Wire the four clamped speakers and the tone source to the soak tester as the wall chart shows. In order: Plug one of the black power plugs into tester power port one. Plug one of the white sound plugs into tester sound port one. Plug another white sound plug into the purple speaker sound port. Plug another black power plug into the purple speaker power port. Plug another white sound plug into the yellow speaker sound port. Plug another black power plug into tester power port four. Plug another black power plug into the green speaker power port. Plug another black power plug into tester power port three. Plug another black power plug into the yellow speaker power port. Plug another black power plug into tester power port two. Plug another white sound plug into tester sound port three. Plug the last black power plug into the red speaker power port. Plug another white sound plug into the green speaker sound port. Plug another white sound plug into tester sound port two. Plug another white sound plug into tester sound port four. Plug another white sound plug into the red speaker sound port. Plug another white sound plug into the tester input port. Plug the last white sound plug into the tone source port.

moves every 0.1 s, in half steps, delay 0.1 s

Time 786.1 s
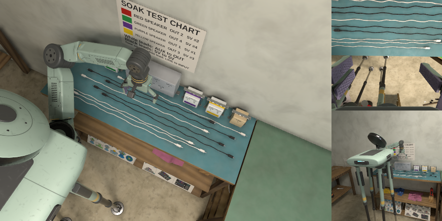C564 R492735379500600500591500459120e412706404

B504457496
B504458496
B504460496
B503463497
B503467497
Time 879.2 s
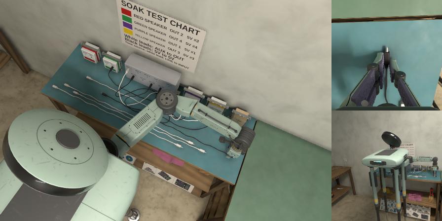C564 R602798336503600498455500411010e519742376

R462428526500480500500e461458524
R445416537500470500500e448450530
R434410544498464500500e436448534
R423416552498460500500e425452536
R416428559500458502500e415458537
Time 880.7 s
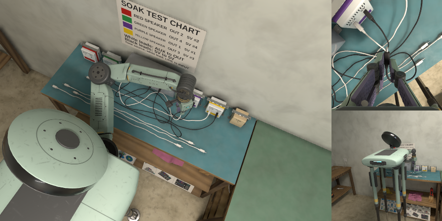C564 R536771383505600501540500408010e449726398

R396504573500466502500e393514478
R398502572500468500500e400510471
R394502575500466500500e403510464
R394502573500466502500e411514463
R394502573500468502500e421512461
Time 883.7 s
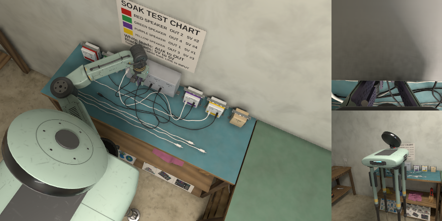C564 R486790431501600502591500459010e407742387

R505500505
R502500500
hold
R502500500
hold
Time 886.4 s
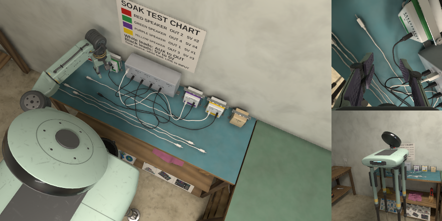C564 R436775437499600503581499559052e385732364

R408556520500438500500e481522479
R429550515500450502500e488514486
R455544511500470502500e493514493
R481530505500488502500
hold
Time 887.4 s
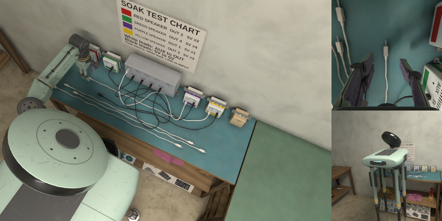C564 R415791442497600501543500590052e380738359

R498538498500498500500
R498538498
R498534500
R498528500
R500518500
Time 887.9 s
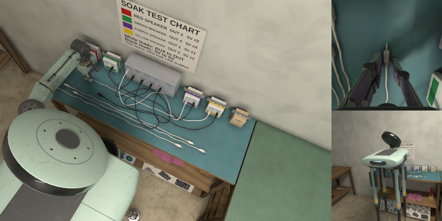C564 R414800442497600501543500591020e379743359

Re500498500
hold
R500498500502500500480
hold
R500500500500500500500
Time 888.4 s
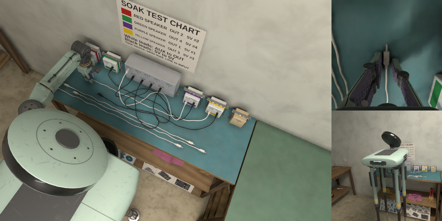C564 R414801442497600502543500590017e379744359

hold
hold
hold
hold
hold
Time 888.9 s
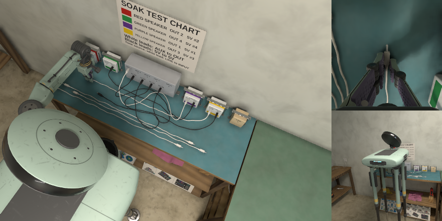C564 R414801442497600501543500590010e379744359

hold
hold
R504482497
R510458497500502500500
R517434493500516500500e506464501
R529422490500534500500e508460501
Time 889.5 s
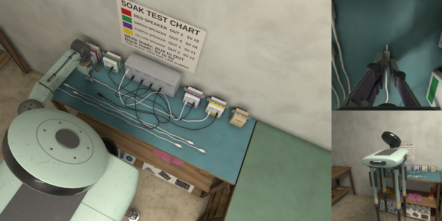C564 R415797442497600502543500590010e379742359

R556418481500548500500e511462504
R581426473500556500500e516466514
R598434469500558500500e519470519
R606444468498556500500e524476527
R616460464498558498500e527484534
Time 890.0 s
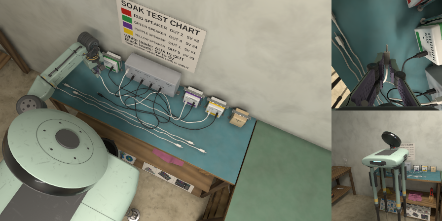C564 R431777436497600504576500565010e382732361

R616478464498560498500e530492538
R618490462500560500500e533496542
R620496462500560500500e540500549
R620500463500560498500e547504554
R618506464500562498500e551508555
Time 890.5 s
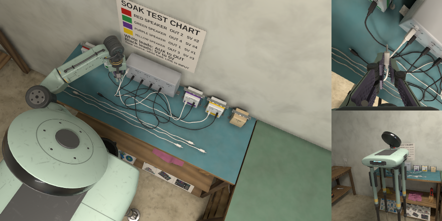C564 R462771425499600504599501515010e392729371

R605518472500564498500e551516553
R586528483500560498500e545520546
R559530499500544498500
R534522511500524500500
R519510519500508500500
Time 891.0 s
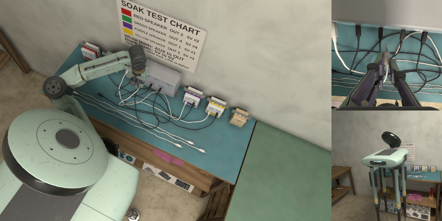C564 R487776419502600504593500463010e404733383

R514506522
R506502515
hold
hold
R500500500
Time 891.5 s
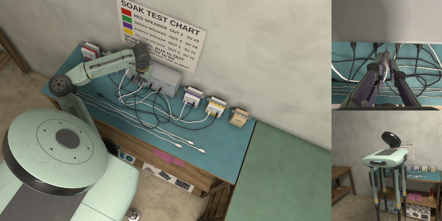C564 R490778423502600504592500460010e408734386

hold
R500500502
R501500504
R503500508
R506502511
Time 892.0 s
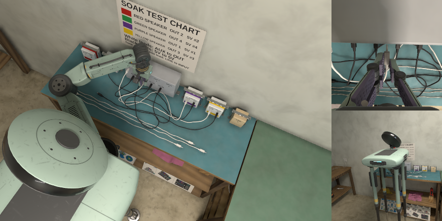C564 R490778424502600504592500460010e408734386

R506500513
R506500515
R506500515
R507500517
R507500517
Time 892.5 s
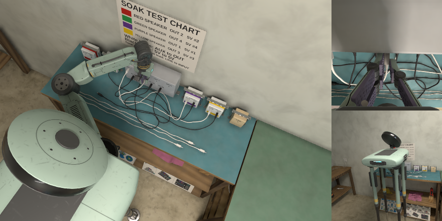C564 R492778427501600503592500460010e410734388

R509500517
R509500517504500497500
hold
R503502504
R500502498
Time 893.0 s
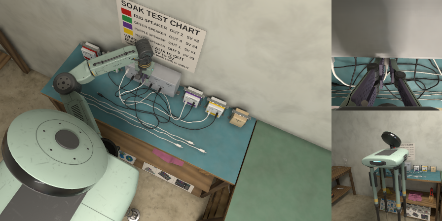C564 R492778428501600502592500460010e412735389

R499500496
R499500496e497492496
hold
hold
R500500498500500500510
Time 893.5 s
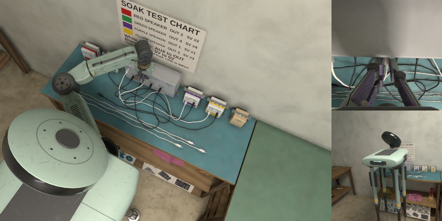C564 R492778428502600504592500460010e411734388

hold
hold
hold
R500498498
R497484494
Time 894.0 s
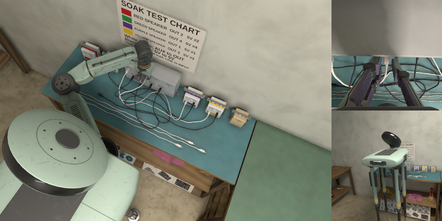C564 R492778428502600504592500460020e411734388

R492466487500500500532
R476460475498494500500
R458466466498484500500
R437482469500462500500e447484456
R418498478500442500500e439484445
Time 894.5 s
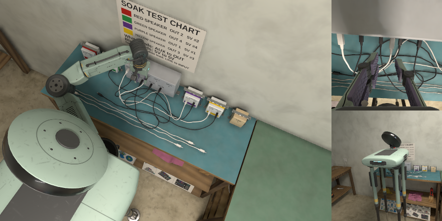C564 R486770422502600504595500468038e406731384

R407506486498430500500
R403510487498428500500
R399516487498428500500
R395524486498430500500e440504426
R389536487498430500500e443504420
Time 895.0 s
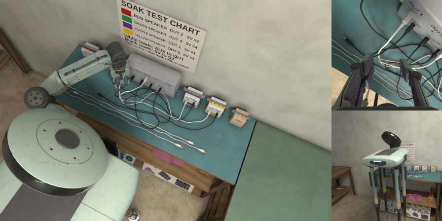C564 R461773419500600504595499530052e389730368

R384544485498430500500e447510417
R397552487500432500500e457516428
R417556488500436502500
R448554492500454502500
R475546496498474500500
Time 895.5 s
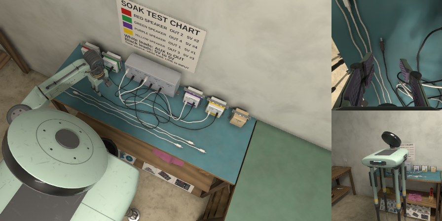C564 R435785416498600502561500579052e376733349

R492526501500490500500
R498510502
hold
hold
R500514498498500500468
R500528498
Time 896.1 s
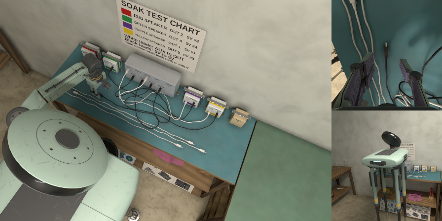C564 R433790416498600502555499583052e374736347

R500540498500502500500
R500540498e498512498
R500534500
R498528500
R500516500
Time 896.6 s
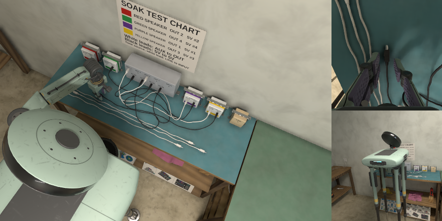C564 R433799415497600502556500583024e374739347

hold
hold
R500500500500500500480
hold
hold
hold
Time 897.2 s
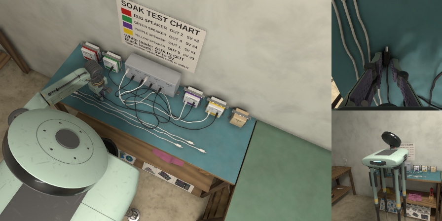C564 R433801415498600502556500583015e374741347

hold
hold
hold
hold
hold
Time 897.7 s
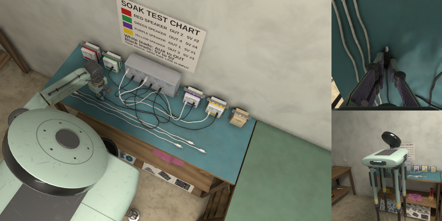C564 R433801415498600502556500583010e374741347

hold
R504480499
R506460497500502500500
R502438502500514502500
R496428511500528500500
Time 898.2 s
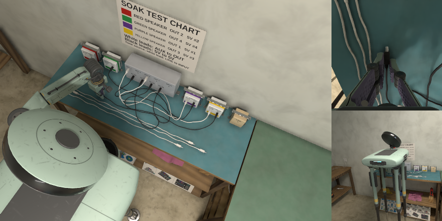C564 R434797415498600502556500583010e374739347

R482436531500546500500e507480509
R467458550500558500500e509492517
R456484567500568500500e510510527
R449506575500570500500e511522533
R445514579500570502500
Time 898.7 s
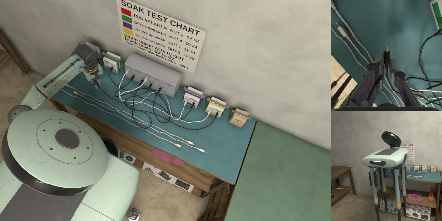C564 R428784425499600503586499552010e376736351

R446514581502570502500
R446516583502572502500
R447516579502568502500e522514541
R451516574502566502500e524508539
R458514569502558502500e526508538
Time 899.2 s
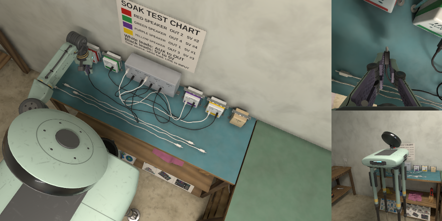C564 R414788446501600502599499490010e381742362

R474510555502540502500e526504538
R492508540502520502500
R505506532
R508504525
R506502515
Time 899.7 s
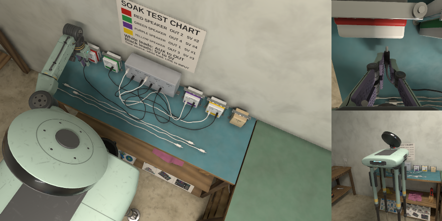C564 R409790460502600503591499460010e388744371

hold
R500500500
hold
hold
hold
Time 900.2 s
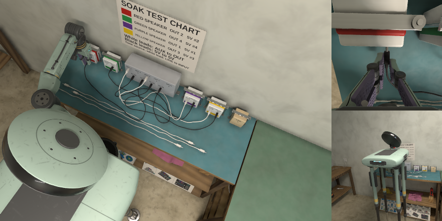C564 R410790462502600503592500460010e389744372

R500500502
R501498506
R503498510
R505500509
R506500511
R504500512
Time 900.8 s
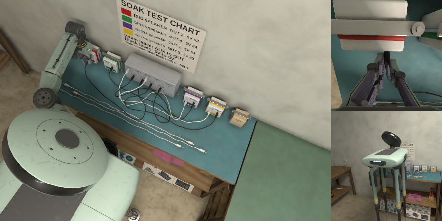C564 R410790463501600503592500460010e391744374

R506500513
R506500515
R509500517
R509500519
hold
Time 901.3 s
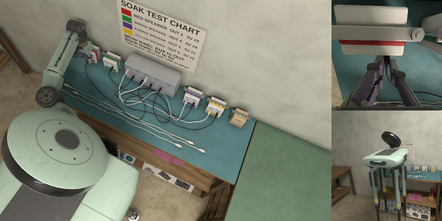C564 R411790465501600501592500460010e393744376

hold
R503500504
R500500498
hold
hold
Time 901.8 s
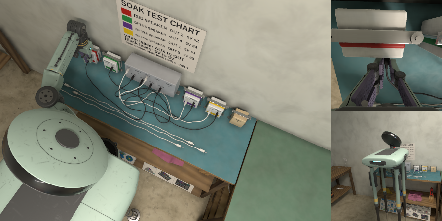C564 R411790465501600503592500460010e393744376

R500498498500500500510
hold
hold
R500500500
R500498500
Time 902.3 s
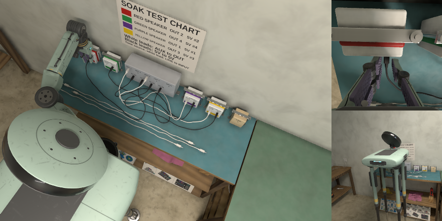C564 R411790465501600503592500460020e392744376

R497484496
R494468487500500500532e495476491
R485464470
R475466455500492500500
R472482452500470498500
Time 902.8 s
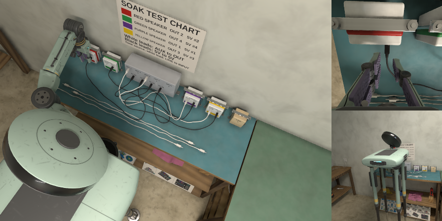C564 R409784461501600504592500461028e390740373

R473496458500446498500
R471506458500434500500e469496456
R467508456498432500500e471496454
R467508454498432500500e473498454
R467508454498434498500e475500455
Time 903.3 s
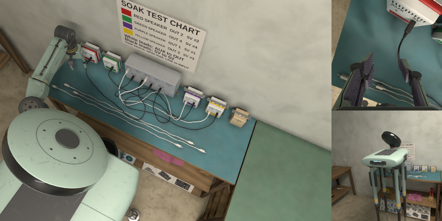C564 R401784449499600504599500511052e381739361

R466508453500432498500e474498451
R466506453500432500500
R467508454498432500500
R467510454498432500500
R469510456500434500500e483498456
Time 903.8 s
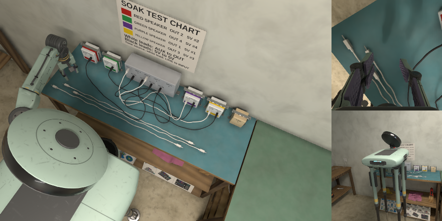C564 R392786437497600503574500567052e375739349

R472510460500438500500e488492461
R479516471500456498500
R487522482498478498500
R495516493498492500500
hold
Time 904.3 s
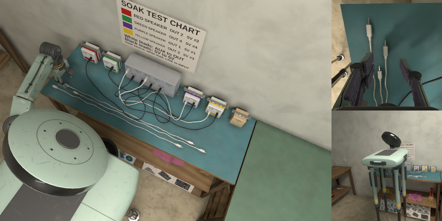C564 R386790429497600501543500590052e371740340

R500500500
hold
R500502500500500500468
R500514500
R500528498
R498538498
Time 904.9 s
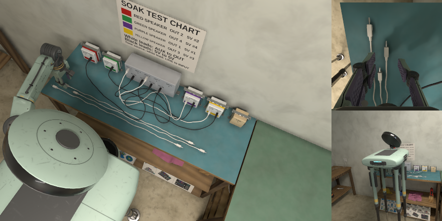C564 R386792429497600501542500591042e371741340

R498540500
R500536500
R500528500
R500518500
R500506500
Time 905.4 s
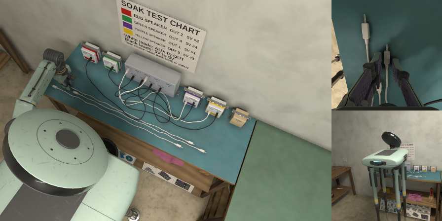C564 R386801429497600501542500591020e370746340

hold
R500498500500500500480
hold
hold
hold
